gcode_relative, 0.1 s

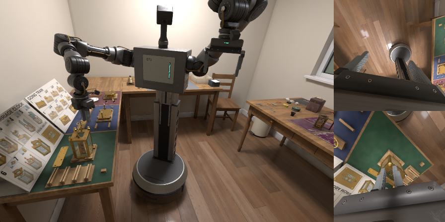R 523 -261 202, 0 1 -100, 11 99 1, 19. L 425 376 514, 0 0 -100, 0 -100 0, 110. Base. Camera 1091 357 647, -85 -25 -46, -31 95 5

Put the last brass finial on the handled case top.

T1 G91 G1 X-9.1 Y-9.7 Z-4.9 A0.0 B-0.1 C9.2 S19.3
